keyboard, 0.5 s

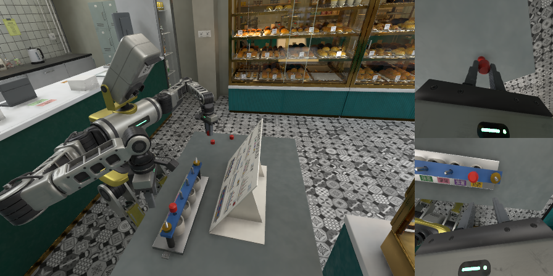R -195 479 448, 0 100 0, 10 0 -99, 39. L -24 597 1038, 0 100 0, -61 0 80, 24. Base. Camera 1529, -3 52 85, 100 6 0

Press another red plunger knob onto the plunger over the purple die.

R> a104 r11 s44 q11 L> a11 r34 s108 q8 x14
